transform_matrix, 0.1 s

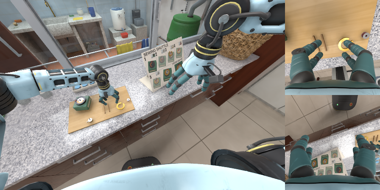R 351 -216 316, 0 0 -100, 0 100 0, 112, tips 19 -66 131, 19 66 131, -19 66 131, -19 -66 131. L 504 143 75, -1 1 -100, 7 -100 -1, 53, tips 19 35 131, 19 -34 131, -19 -34 131, -19 34 131. Base. Camera 128 -11 590, 60 -9 -79, -14 -99 0
right matrix: -1.000 0.003 0.000 0.351 0.003 1.000 0.001 -0.216 0.000 0.001 -1.000 0.316; gripper: 0.112; thumb: 0.019 -0.066 0.131; index: 0.019 0.066 0.131; middle: -0.019 0.066 0.131; ring: -0.019 -0.066 0.131
left matrix: 0.998 0.068 -0.007 0.504 0.068 -0.998 0.006 0.143 -0.007 -0.006 -1.000 0.075; gripper: 0.053; thumb: 0.019 0.035 0.131; index: 0.019 -0.034 0.131; middle: -0.019 -0.034 0.131; ring: -0.019 0.034 0.131
base: 0.000 0.000 0.000

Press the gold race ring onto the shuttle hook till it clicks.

right matrix: -1.000 0.003 -0.001 0.351 0.003 1.000 0.003 -0.216 0.001 0.003 -1.000 0.316
left matrix: 0.952 -0.305 0.000 0.496 -0.305 -0.952 -0.003 0.103 0.001 0.003 -1.000 0.059; index: 0.019 -0.035 0.131; ring: -0.019 0.035 0.131
